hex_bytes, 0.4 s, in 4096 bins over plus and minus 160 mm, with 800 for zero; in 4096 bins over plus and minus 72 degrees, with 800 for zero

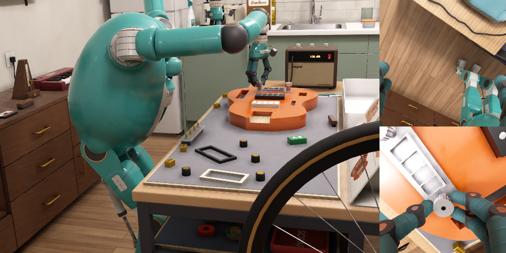R 244 377 1783, 0 100 0, -76 1 -65, 19, tips 0 -19 146, 12 17 147, -12 17 147. L 112 269 2228, 0 100 0, 22 0 -98, 126, tips 0 75 145, 12 -74 147, -12 -74 147. Base. Camera 1324, -1 29 96, 100 4 0

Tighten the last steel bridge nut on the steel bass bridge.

8047FF7FF7FB80368DFE880088F7C580078D7D18007947D2800800800800800800000800800800800800800800800800800800800
